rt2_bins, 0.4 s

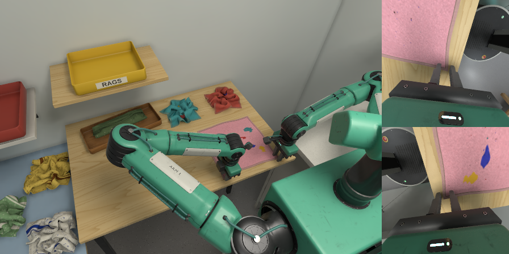R 388 -143 16, 6 0 -100, 100 0 6, 22. L 390 113 17, 5 0 -100, -100 0 -5, 22. Base. Camera -59 458 921, 62 -26 -74, -38 -92 1

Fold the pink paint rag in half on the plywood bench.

0 128 128 126 128 128 128 205 128 128 125 128 128 128 204 128 128 128
